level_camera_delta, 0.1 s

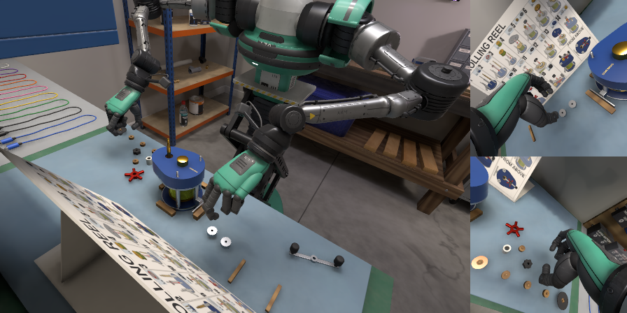R -285 432 634, -1 100 0, -57 -1 -82, 19, tips 17 24 106, 17 71 107, 7 43 74, -10 40 66, -21 39 59. L 26 391 338, -2 100 -2, 78 3 63, 41, tips 14 -19 125, 24 -75 126, 6 -75 126, -10 -40 66, -21 -40 59. Base. Camera 525, 8 60 79, 99 -12 0

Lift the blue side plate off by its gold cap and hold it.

R500500500500500500499t500501501i500500500m500500500r500500500l500500500 L474465529501516500501t500500500i500500500m500500500r500500500l500500501 B500500500
